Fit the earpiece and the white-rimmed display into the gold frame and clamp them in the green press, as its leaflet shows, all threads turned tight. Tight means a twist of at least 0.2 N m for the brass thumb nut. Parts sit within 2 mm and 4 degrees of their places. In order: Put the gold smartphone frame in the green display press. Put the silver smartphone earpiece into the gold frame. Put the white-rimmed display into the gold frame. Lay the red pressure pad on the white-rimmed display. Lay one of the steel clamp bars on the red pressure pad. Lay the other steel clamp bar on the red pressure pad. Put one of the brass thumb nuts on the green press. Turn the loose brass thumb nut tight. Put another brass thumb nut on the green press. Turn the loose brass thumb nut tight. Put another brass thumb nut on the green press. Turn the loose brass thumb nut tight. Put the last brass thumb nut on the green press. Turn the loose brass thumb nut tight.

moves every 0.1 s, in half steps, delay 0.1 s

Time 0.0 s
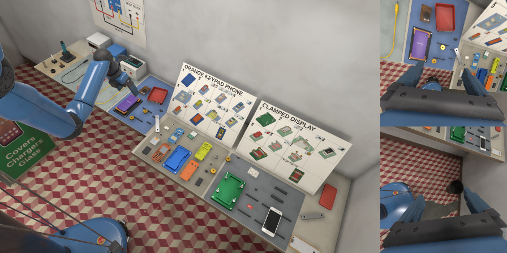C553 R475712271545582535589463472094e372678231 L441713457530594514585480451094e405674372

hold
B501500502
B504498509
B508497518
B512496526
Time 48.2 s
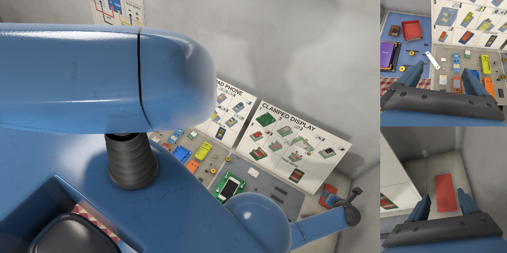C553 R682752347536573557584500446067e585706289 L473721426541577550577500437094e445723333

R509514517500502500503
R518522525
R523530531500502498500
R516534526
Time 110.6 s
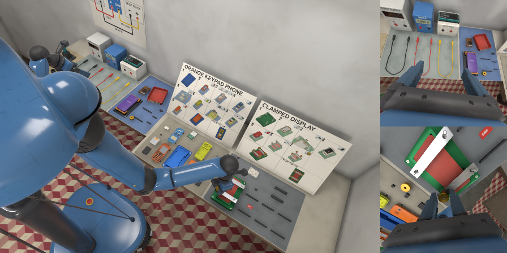C553 R551754352500600500539500408032e473707339 L378711486540577550578500437094e351712392

hold
R500498500500450500500
R500498500500402500500
R500500500500388500500
R500500500500388500500
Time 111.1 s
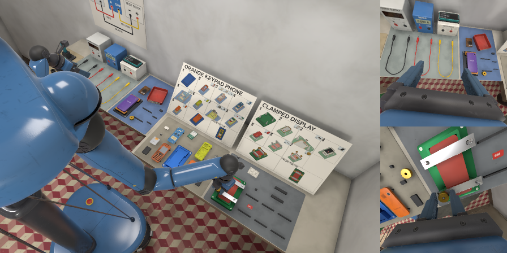C553 R551754352500600500584500445032e473707339 L378711486540577550578500437094e351712392

R498500500500388500500
R498500500500386500500
R500500500500386500500
R500500498500386502500
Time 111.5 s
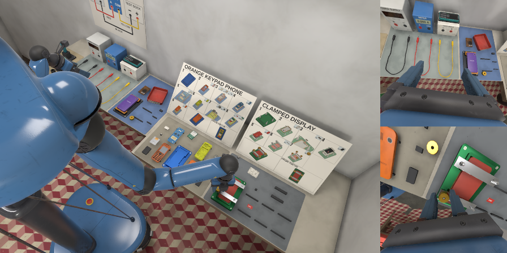C553 R551754353500600500596500529032e473707339 L378711486540577550578500437094e351712392

R500498498500386502500
R500498500500388500500
R500500500500388500500
R500500500500386500500
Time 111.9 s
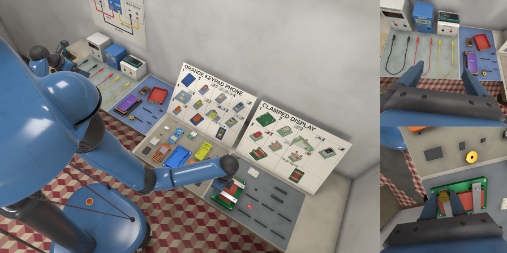C553 R551754352500600500539500592032e473707339 L378711486540577550578500437094e351712392

R500500500500386500500
R500500500500388500500
R500500500500388500500
R500498500500388500500
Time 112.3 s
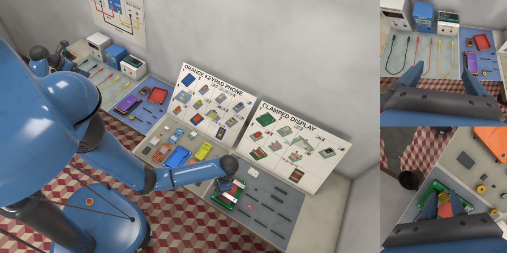C553 R551754352500600500454500589032e473707339 L378711486540577550578500437094e351712392

R500498500500386500500
R500500500500386500500
R500500500500388500500
R500500500500388500500
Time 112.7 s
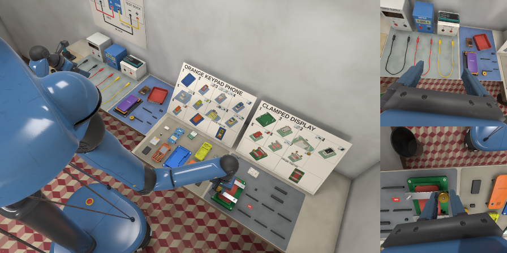C553 R551754352500600500402500522032e473707339 L378711486540577550578500437094e351712392

R500500500500386500500
R500500500500386500500
R500498500500388500500
R500498500500388500500
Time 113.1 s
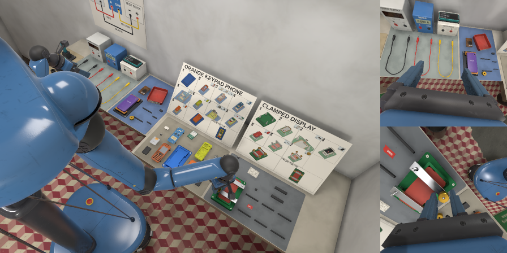C553 R551754352500600500421500439032e473707339 L378711486540577550578500437094e351712392

R500500500500386498500
R500500498500392500480
R500500498500422500500
R500500500500454500500
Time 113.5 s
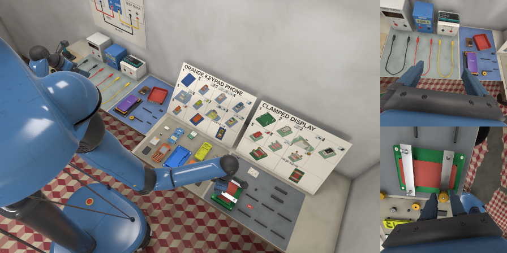C553 R551754352500600500485500401032e473707339 L378711486540577550578500437094e351712392

R498500500500478500500
hold
R500498500
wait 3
R500498500500548500500
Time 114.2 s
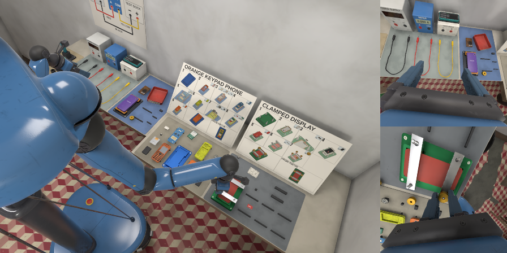C553 R551754352500600500495500400025e473707339 L378711486540577550578500437094e351712392

R500498500500598500500
R500498500500612500500
R500498500500612500500
R500498500500614500500
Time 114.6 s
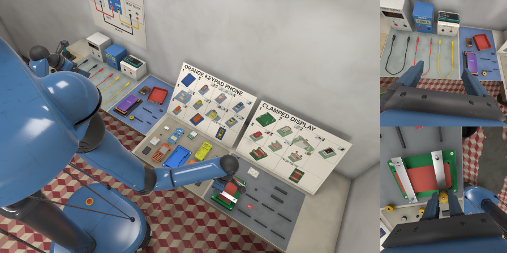C553 R551754352500600500432500427025e473707339 L378711486540577550578500437094e351712392

R500498500500614500500
R500498500500612500500
R500498500500612500500
R500498500500614500500
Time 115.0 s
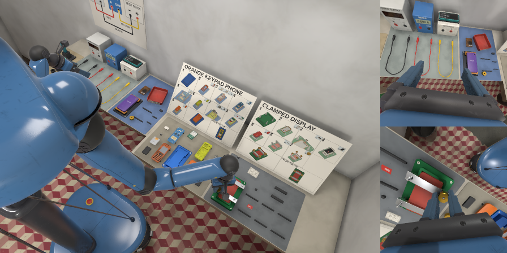C553 R551754352500600500400500505025e473707339 L378711486540577550578500437094e351712392

R500498500500614500500
R500498500500614500500
R500498500500614500500
R500498500500612500500
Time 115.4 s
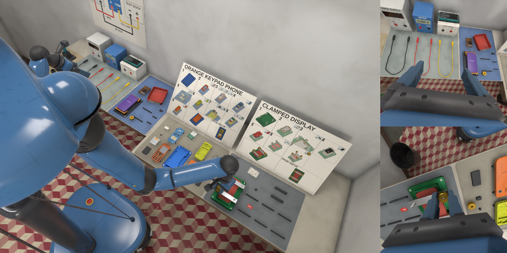C553 R551754352500600500441500580025e473707339 L378711486540577550578500437094e351712392

R498498500500612500500
R498498500500614500500
R498498500500614500500
R498498500500614500500
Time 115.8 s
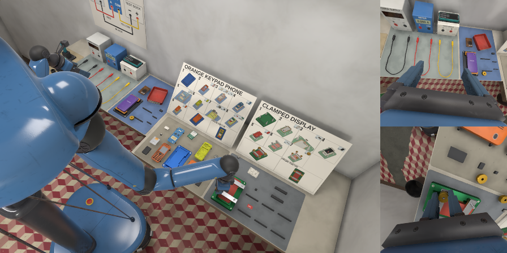C553 R551754352500600500524500597025e473707339 L378711486540577550578500437094e351712392

R500498500500612500500
R500498500500612500500
R500498500500614500500
R498498500500614500500
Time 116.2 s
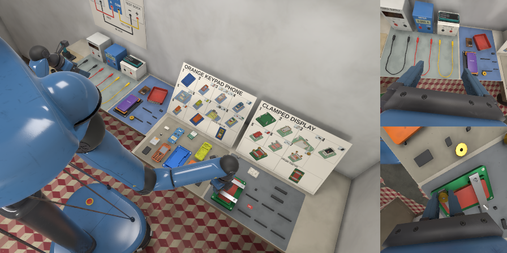C553 R551754352500600500590500544025e473707339 L378711486540577550578500437094e351712392

R498498500500612500500
R498498500500612500500
R500498500500614500500
R500498500500614500500
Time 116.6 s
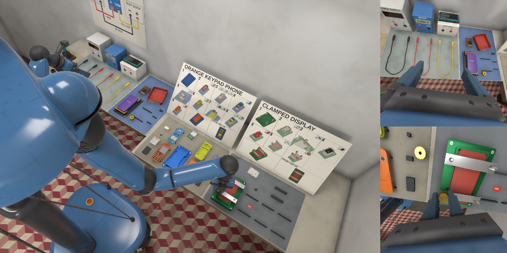C553 R551754352500600500591500459025e473707339 L378711486540577550578500437094e351712392

R500498500500608500510
R500498500500578500507
R500498500500546500500
R500498500500522500500
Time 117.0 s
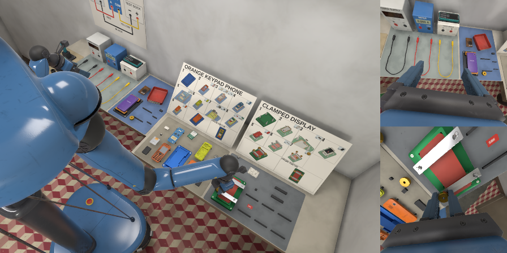C553 R551754352500600500544500410025e473707339 L378711486540577550578500437094e351712392

hold
hold
hold
hold
R498500500500452500500
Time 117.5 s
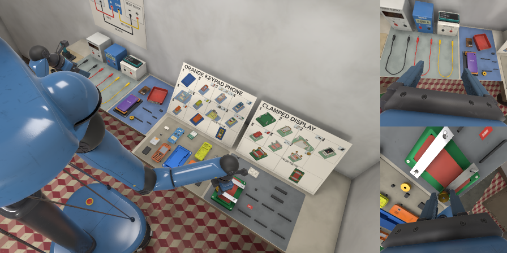C553 R551754352500600500539500408032e473707339 L378711486540577550578500437094e351712392

R498500500500404500500
R500500500500388500500
R500500500500386500500
R500500500500386500500
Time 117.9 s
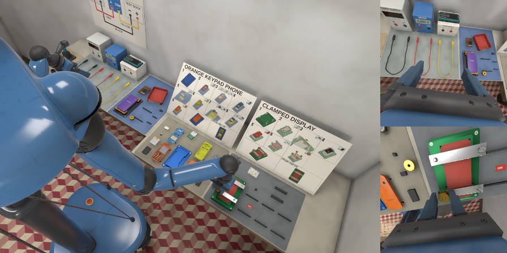C553 R551754353500600500593500465032e473707339 L378711486540577550578500437094e351712392

R500500498500388500500
R500498498500388500500
R500498500500388500500
R500500500500386500500
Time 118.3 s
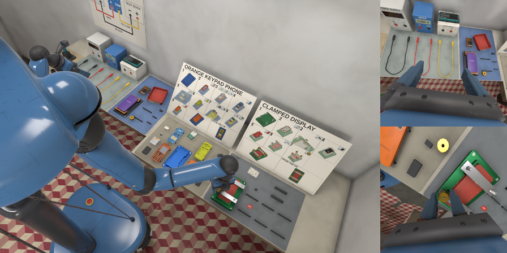C553 R551754352500600500587500549032e473707339 L378711486540577550578500437094e351712392

R500500500500386500500
R500500500498388500500
R500500500498388500500
R500498500500386502500
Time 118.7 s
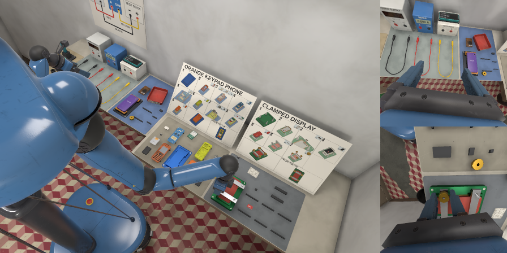C553 R551754352500600500518500598032e473707339 L378711486540577550578500437094e351712392

R500498500500386502500
R500500500500386500500
R500500500500388500500
R500500500500388500500
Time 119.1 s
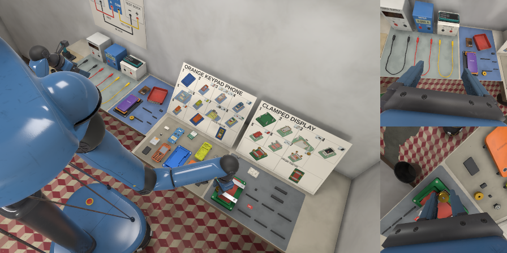C553 R551754352500600500436500577032e473707339 L378711486540577550578500437094e351712392

R500500500500388500500
R498500500500386500500
R500498500500388500500
R500498500500388500500
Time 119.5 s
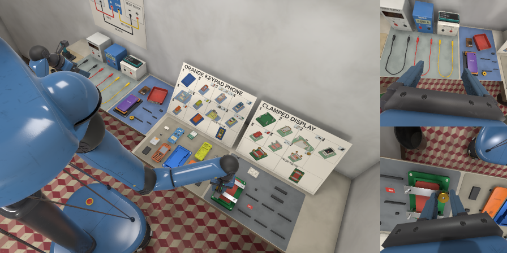C553 R551754352500600500400500500032e473707339 L378711486540577550578500437094e351712392

R500500500500386500500
R500500500500386500500
R500500500500386500500
R500500498500388500500
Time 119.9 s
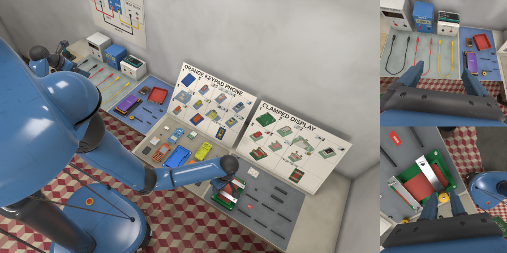C553 R551754353500600500436500423032e473707339 L378711486540577550578500437094e351712392

R500500498500394500480
R500498500500420500500
R500498500500452500500
R500500500500480500500
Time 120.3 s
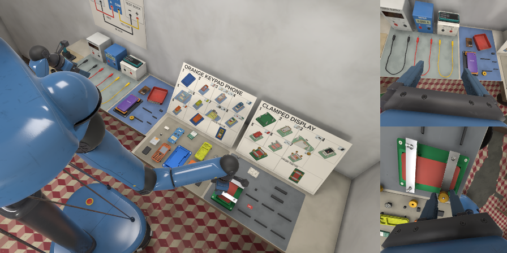C553 R551754352500600500492500400025e473707339 L378711486540577550578500437094e351712392

hold
hold
R500500500500500500500
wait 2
R500500500500548500500
R500500500500598500500
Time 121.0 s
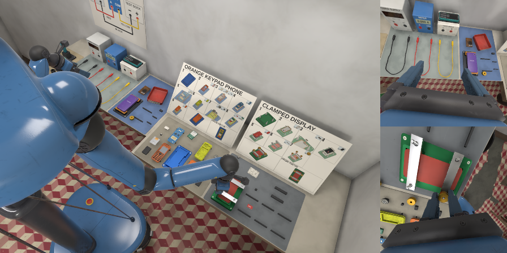C553 R551754352500600500489500401025e473707339 L378711486540577550578500437094e351712392

R500500500500614500500
R500500500500616498500
R500500500500616498500
R500500500500616500500
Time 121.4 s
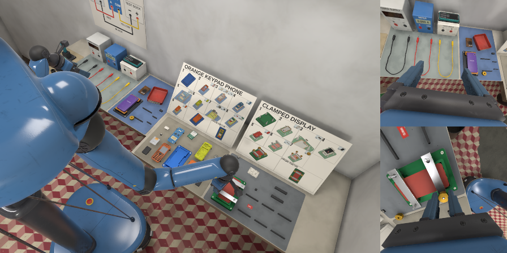C553 R551754352500600500416500445025e473707339 L378711486540577550578500437094e351712392

R500500500502616500500
R500500500500614500500
R500500500500614500500
R500500500500616500500
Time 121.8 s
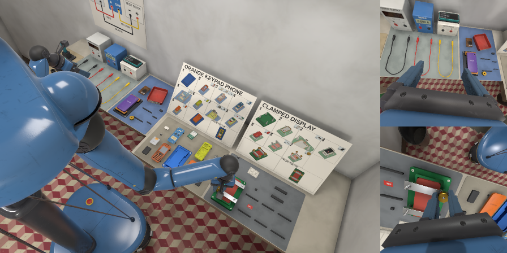C553 R551754352500600500405500530025e473707339 L378711486540577550578500437094e351712392

R500500500500616500500
R500500500500616500500
R500500500500616500500
R498500500500616500500
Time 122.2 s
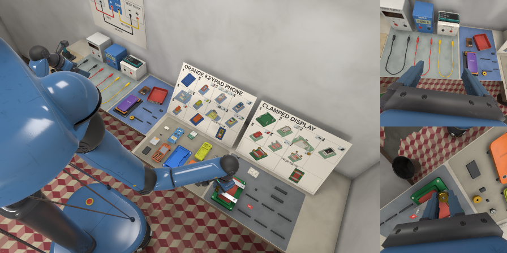C553 R551754352500600500464500593025e473707339 L378711486540577550578500437094e351712392

R498500500500618500500
R500500500500614500500
R500500500500588500500
R500500500500562500500
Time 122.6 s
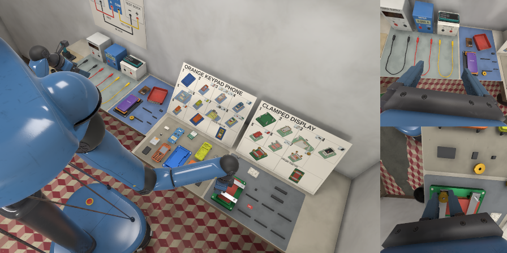C553 R551755352500600500546500589026e473707339 L378711486540577550578500437094e351712392

R500498500500532500500
R500498498500510500500
hold
hold
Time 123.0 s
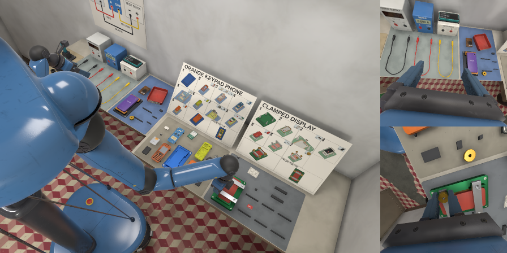C553 R551755353499600500563500577025e473707339 L378711487540577550578500437094e351712392

R500498500500524498500
R500498500500546498500
R500500500500534500500
hold
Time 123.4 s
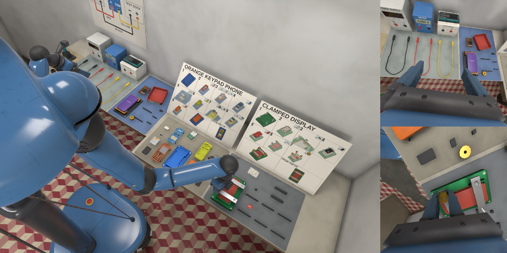C553 R551754352500600500577500564025e473707339 L378711486540577550578500437094e351712392

R500500500500504500500
hold
R500500498500502500510
hold
hold
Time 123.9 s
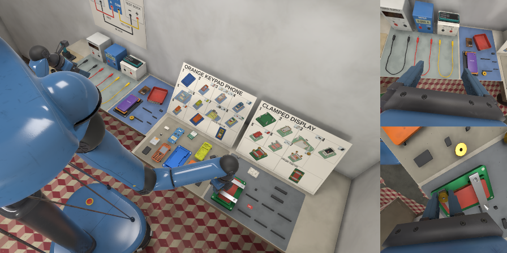C553 R551754352500600500579500562025e473707339 L378711487540577550578500437094e351712392

hold
hold
hold
R498496502
R498486502
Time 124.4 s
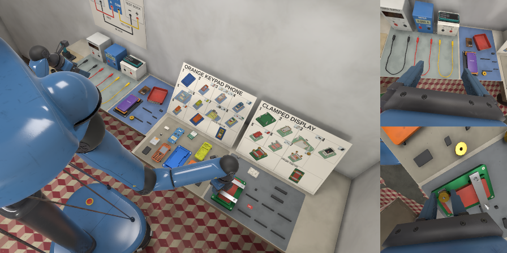C553 R551754352500600500579500561035e473707339 L378711486540577550578500437094e351712392

R501474504500494500500
R510466523500466500500
R519466543500436500503
R523476555500420500500
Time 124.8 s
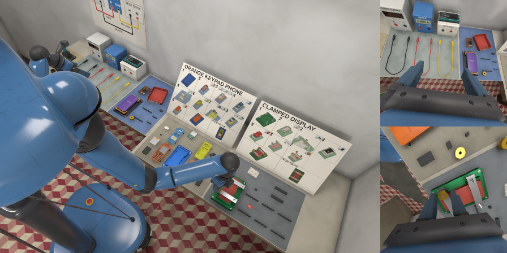C553 R553749356500600500566500575035e477705341 L378711486540577550578500437094e351712392

R524488559500414500500
R524492561500412500500
R522494561500410500500
R522496559500410500500
